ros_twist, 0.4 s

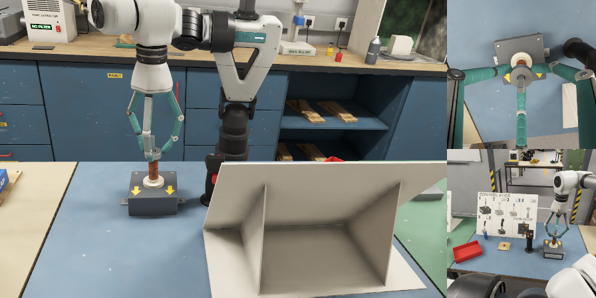R 544 -271 142, 0 0 -100, 59 81 0, 37, tips 0 -24 200, 21 12 199, -22 13 200. Base. Camera 1224 -206 526, -87 12 -48, 9 99 8

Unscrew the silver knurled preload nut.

twist: {linear: {x: 0.000, y: 0.000, z: 0.000}, angular: {x: 0.00, y: 0.00, z: -0.05}}
gripper: {position: 0.018}
thumb: {thumb_x: 0.000, thumb_y: 0.035, thumb_z: -0.012}
index: {index_x: -0.041, index_y: -0.024, index_z: -0.014}
middle: {middle_x: 0.040, middle_y: -0.022, middle_z: -0.016}
cmd_vel: {linear: {x: 0.000, y: 0.000}, angular: {z: 0.000}}
